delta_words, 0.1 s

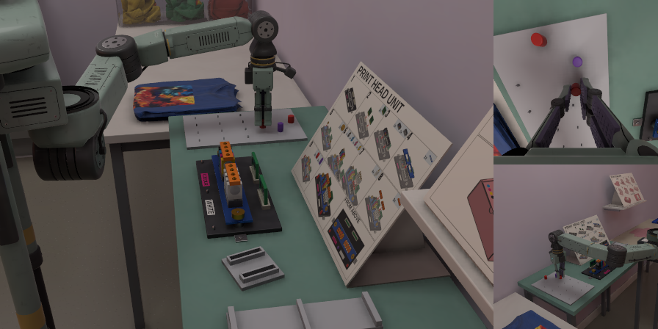R 37 597 1391, 0 100 0, -2 0 -100, 16. Base. Camera 644, -1 47 88, 100 1 0

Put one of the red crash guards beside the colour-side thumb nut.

R left 24 up 14 near 29 tipaway 0 close 7 B500500500
